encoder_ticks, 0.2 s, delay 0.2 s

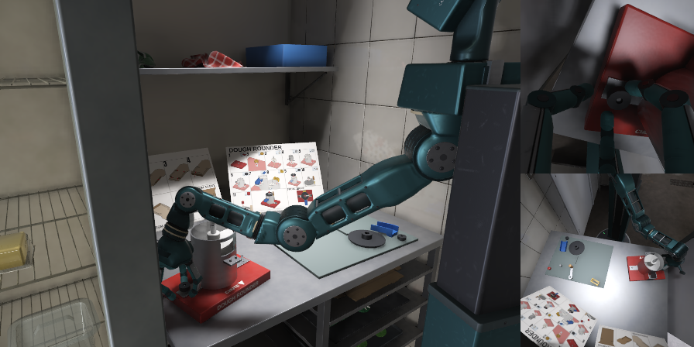R joints -64 50 61 23 -86 138, 305 529 54, 5 -12 -99, 34 -93 13, 44, tips 0 -28 152, 30 17 153, -24 14 153. Torso joints 618. Base. Camera -501 547 601, 92 -26 -29, -27 -96 -1
1319,2613,2737,2305,1068,3613,44,0,-28,152,30,17,153,-24,14,153,618,0,0,2048

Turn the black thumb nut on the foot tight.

1339,2676,2596,2314,1126,3573,39,0,-27,152,25,14,152,-24,14,153,617,0,0,2048
